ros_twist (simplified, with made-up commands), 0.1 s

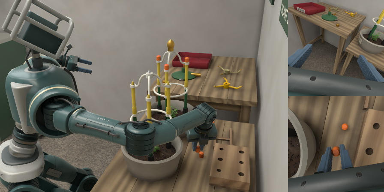R 552 -332 96, 11 32 -94, 95 -32 0, 19. L 320 401 265, 91 -23 -35, -28 -96 -9, 110. Base. Camera -28 -1110 776, 37 83 -42, 90 -43 -4

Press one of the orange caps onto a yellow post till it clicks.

right_twist: {linear: {x: -0.009, y: -0.003, z: 0.212}, angular: {x: 0.00, y: -0.01, z: -0.66}}
right_gripper: {position: 0.000}
left_twist: {linear: {x: 0.000, y: 0.000, z: 0.000}, angular: {x: 0.00, y: 0.00, z: 0.00}}
left_gripper: {position: 0.110}
cmd_vel: {linear: {x: 0.000, y: 0.000}, angular: {z: 0.00}}
